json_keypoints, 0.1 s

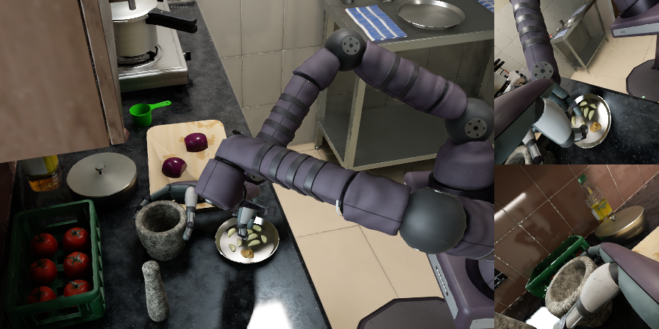R 808 -10 74, 50 83 -26, 85 -52 0, 114, tips 14 -25 136, 21 104 140, 4 103 141, -12 102 136, -27 102 121. L 615 29 90, 0 0 -100, 36 93 0, 8, tips 15 -25 139, 16 -60 141, 7 -35 80, -9 -32 70, -22 -32 62. Camera 652 839 958, -4 -77 -64, -100 5 -1
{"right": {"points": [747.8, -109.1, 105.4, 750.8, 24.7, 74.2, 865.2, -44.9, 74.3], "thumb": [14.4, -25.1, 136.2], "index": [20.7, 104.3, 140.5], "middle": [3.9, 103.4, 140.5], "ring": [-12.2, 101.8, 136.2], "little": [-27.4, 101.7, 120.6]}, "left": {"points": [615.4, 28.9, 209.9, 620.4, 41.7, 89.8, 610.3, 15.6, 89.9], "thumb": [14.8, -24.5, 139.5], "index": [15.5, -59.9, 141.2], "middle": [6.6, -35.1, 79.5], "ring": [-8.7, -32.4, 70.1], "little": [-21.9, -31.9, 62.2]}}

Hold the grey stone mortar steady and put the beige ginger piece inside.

{"right": {"points": [749.5, -110.1, 105.4, 759.1, 19.9, 74.4, 860.7, -42.1, 74.3], "thumb": [13.9, -22.9, 137.0], "index": [20.3, 101.0, 140.9], "middle": [3.9, 100.8, 140.5], "ring": [-12.1, 100.4, 136.3], "little": [-27.6, 102.6, 121.0]}, "left": {"points": [615.6, 28.9, 205.0, 620.2, 41.8, 84.9, 610.8, 15.5, 85.0], "thumb": [14.7, -24.7, 139.5], "index": [15.4, -60.1, 141.3], "middle": [6.5, -35.1, 79.7], "ring": [-8.7, -32.6, 69.8], "little": [-21.9, -31.9, 62.3]}}
